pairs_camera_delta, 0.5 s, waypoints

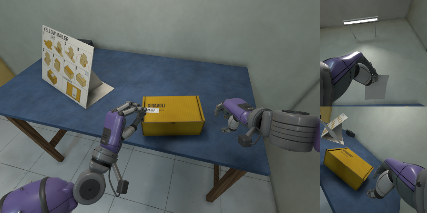R 201 50 520, -10 48 87, -20 -87 45, 25, tips 15 20 124, 15 74 126, 6 44 74, -10 41 66. L -53 16 457, 62 -39 68, 18 91 36, 0, tips 15 -41 124, 21 -52 125, 4 -52 124, -12 -47 120. Base. Head 0 48. Camera 590, 0 -67 -74

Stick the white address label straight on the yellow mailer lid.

R: position x=-1 y=+1 z=+0 grip=+1 thumb thumb_x=+0 thumb_y=+1 thumb_z=+0 index index_x=+0 index_y=+0 index_z=+0 middle middle_x=+0 middle_y=+0 middle_z=-1 ring ring_x=+0 ring_y=+0 ring_z=+0 | L: position x=-1 y=+1 z=+0 thumb thumb_x=-1 thumb_y=-10 thumb_z=-3 index index_x=-1 index_y=+9 index_z=-4 middle middle_x=+0 middle_y=+4 middle_z=-2 ring ring_x=+0 ring_y=+0 ring_z=+0 | base forward=+0 left=-6 turn_left=+0.0
